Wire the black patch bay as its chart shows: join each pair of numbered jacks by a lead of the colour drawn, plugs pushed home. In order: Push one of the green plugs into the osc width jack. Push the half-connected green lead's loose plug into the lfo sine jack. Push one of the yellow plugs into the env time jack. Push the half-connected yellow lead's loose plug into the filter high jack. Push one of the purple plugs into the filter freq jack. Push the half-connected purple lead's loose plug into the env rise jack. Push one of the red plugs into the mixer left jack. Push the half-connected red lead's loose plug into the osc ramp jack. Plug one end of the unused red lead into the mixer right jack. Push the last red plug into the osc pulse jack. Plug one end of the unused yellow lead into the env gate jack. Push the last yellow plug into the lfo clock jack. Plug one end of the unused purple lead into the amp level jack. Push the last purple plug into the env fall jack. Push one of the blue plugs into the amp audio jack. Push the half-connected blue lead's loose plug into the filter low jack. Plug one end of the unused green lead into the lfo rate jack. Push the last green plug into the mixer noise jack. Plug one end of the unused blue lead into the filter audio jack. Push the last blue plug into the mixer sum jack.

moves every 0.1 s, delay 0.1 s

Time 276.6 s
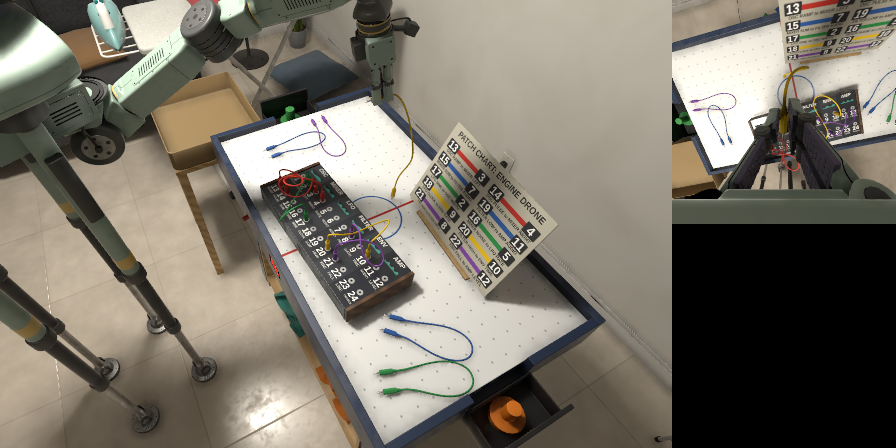C551 R525631446517598506526502403010e435605465

R497539475502499492500e500522532
R495533461504499488500e502522523
R493529448505499484500e505521513
R492526438506499481500e510521501
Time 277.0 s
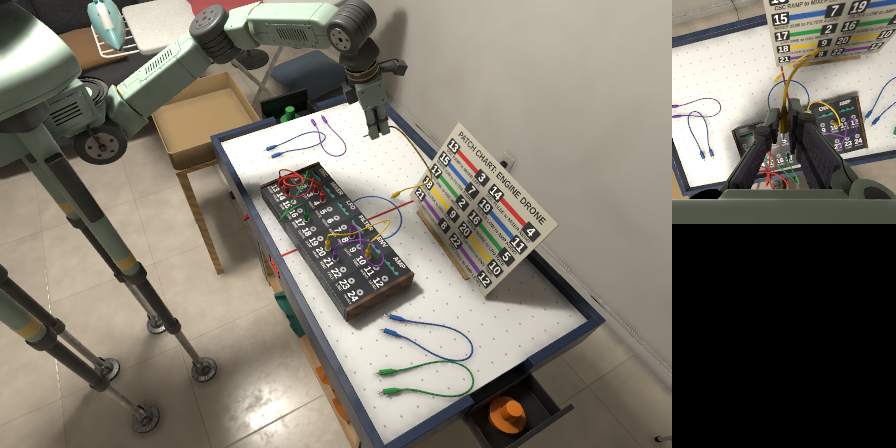C551 R524646434530595511528503404011e435613477

R492526436506499479500e512518492
R494530444505499479500e512513487
R495538456505499481500
R498549470504499482500
